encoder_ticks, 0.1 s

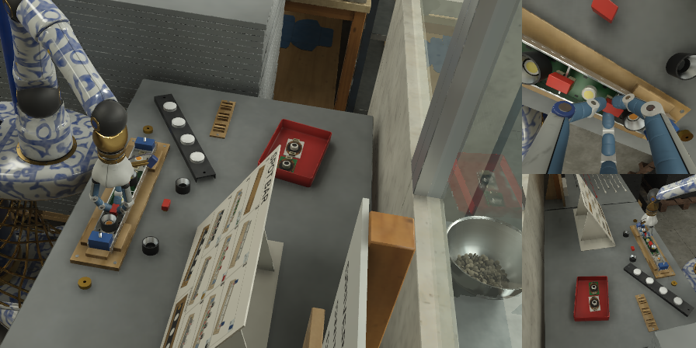R joints 73 13 29 111 -8 58 54, 330 -293 47, 0 -1 -100, -7 -100 0, 12, tips 0 -13 144, 13 6 145, -14 7 145. Torso joints 408. Base. Camera 653 -1353 1110, 0 76 -65, 99 8 10
2878,2198,2381,3306,1960,2707,2657,12,0,-13,144,13,6,145,-14,7,145,408,0,0,2048

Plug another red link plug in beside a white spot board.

2877,2199,2380,3306,1959,2705,2658,0,0,-5,141,-6,0,135,6,2,135,408,0,0,2048
